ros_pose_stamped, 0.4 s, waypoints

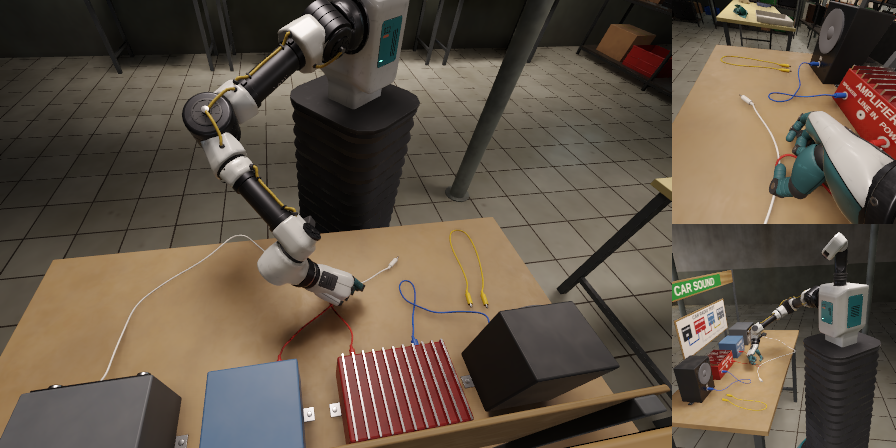R 308 -431 31, -17 41 -90, 92 39 0, 23, tips 17 21 106, 17 74 108, 7 44 74, -10 41 66, -21 39 60. Base. Camera 564 -767 716, -43 52 -74, 74 67 3
pose: {position: {x: 0.3079, y: -0.4305, z: 0.0311}, orientation: {x: -0.540, y: -0.810, z: -0.124, w: 0.190}}
gripper: {position: 0.0231}
thumb: {thumb_x: 0.0165, thumb_y: 0.0206, thumb_z: 0.1064}
index: {index_x: 0.0166, index_y: 0.0738, index_z: 0.1080}
middle: {middle_x: 0.0066, middle_y: 0.0438, middle_z: 0.0742}
ring: {ring_x: -0.0097, ring_y: 0.0406, ring_z: 0.0656}
little: {little_x: -0.0214, little_y: 0.0392, little_z: 0.0596}
base: {forward: 0.0000, left: 0.0000, turn_left: 0.000}

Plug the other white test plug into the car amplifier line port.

pose: {position: {x: 0.3076, y: -0.4310, z: 0.0312}, orientation: {x: -0.540, y: -0.810, z: -0.124, w: 0.190}}
gripper: {position: 0.0232}
thumb: {thumb_x: 0.0171, thumb_y: 0.0204, thumb_z: 0.1068}
index: {index_x: 0.0167, index_y: 0.0737, index_z: 0.1080}
middle: {middle_x: 0.0066, middle_y: 0.0438, middle_z: 0.0743}
ring: {ring_x: -0.0097, ring_y: 0.0406, ring_z: 0.0658}
little: {little_x: -0.0214, little_y: 0.0392, little_z: 0.0597}
base: {forward: 0.0084, left: 0.0846, turn_left: 0.098}
